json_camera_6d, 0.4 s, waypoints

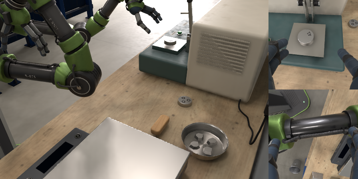R -368 -137 827, -1 81 58, 98 12 -15, 126, tips 0 -75 146, 12 74 147, -12 74 147. L 88 -301 1151, 70 69 15, -47 62 -63, 96, tips 0 57 146, 12 -56 146, -12 -56 147. Camera 1541, -2 -82 -58
{"right": {"position": [-0.368, -0.137, 0.827], "rotation": [0.189, -0.569, 0.800, 0.982, 0.118, -0.148], "gripper": 0.126, "thumb": [0.000, -0.075, 0.146], "index": [0.012, 0.074, 0.147], "middle": [-0.012, 0.074, 0.147]}, "left": {"position": [0.088, -0.301, 1.151], "rotation": [0.530, -0.373, -0.761, -0.472, 0.616, -0.631], "gripper": 0.096, "thumb": [0.000, 0.057, 0.146], "index": [0.012, -0.056, 0.146], "middle": [-0.012, -0.056, 0.147]}}

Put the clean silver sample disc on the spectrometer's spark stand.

{"right": {"position": [-0.368, -0.137, 0.827], "rotation": [0.189, -0.569, 0.801, 0.982, 0.118, -0.148], "gripper": 0.126, "thumb": [0.000, -0.075, 0.146], "index": [0.012, 0.074, 0.147], "middle": [-0.012, 0.074, 0.147]}, "left": {"position": [0.037, -0.309, 1.153], "rotation": [0.527, -0.369, -0.766, -0.481, 0.614, -0.626], "gripper": 0.098, "thumb": [0.000, 0.058, 0.145], "index": [0.012, -0.057, 0.146], "middle": [-0.012, -0.057, 0.146]}}
